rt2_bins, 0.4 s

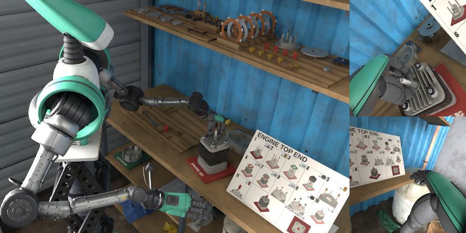R 383 -293 166, 51 29 -81, 84 -38 39, 96, tips 15 -21 118, 21 115 119, 4 116 120, -12 116 116, -28 111 97. L 557 110 186, 3 2 -100, -94 -34 -4, 13, tips 14 -33 124, 23 -63 125, 6 -61 125, -10 -43 56, -22 -42 51. Base. Camera 184 -1098 1038, 13 84 -52, 99 -12 5

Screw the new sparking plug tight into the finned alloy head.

0 128 128 128 128 128 128 1 128 128 128 128 128 128 128 128 128 128 128 128 128 128 128 128 128 132 128 128 128 214 126 138 130 128 122 130 128 124 129 128 128 128 128 128 128 128 128 128
